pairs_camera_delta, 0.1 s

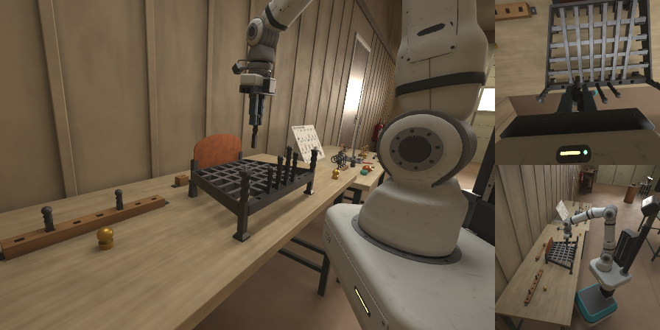R 24 -127 666, -7 96 25, 60 -16 78, 18. Base. Camera 329, 7 -96 -26

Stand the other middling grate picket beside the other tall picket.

position x=+55 y=-16 z=+29 rotation rx=+0.2 ry=+0.1 rz=-0.4 grip=-18
